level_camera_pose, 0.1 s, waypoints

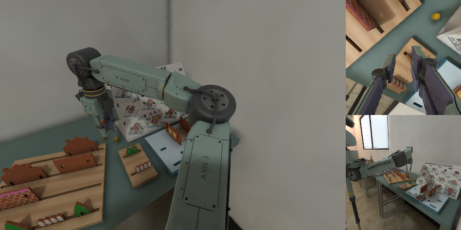R -241 378 446, 0 100 1, 37 -1 93, 25. Base. Camera 540, 0 57 82, 100 0 0
R440595362500600501537499593025 B500500500

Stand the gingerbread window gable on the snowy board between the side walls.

R427595357500600501523499597025
